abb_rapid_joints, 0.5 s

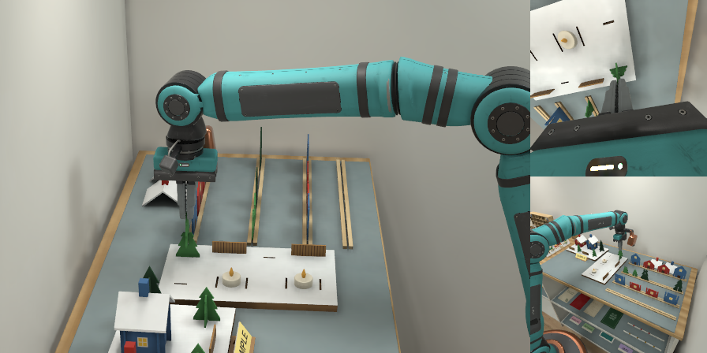R joints 26 14 84 0 81 79, 727 -328 120, 0 0 -100, 97 -26 0, 2. Base. Camera 916 1109 893, -21 -88 -44, -98 22 2
MoveAbsJ [26.2,14.2,84.4,0.1,80.9,78.6], vmax, fine, tool0;
g_MoveTo 2.3;
Set_base [0.0,0.0,0.0];

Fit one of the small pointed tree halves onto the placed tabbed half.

MoveAbsJ [26.2,14.3,85.8,0.1,79.5,78.6], vmax, fine, tool0;
g_MoveTo 0.5;
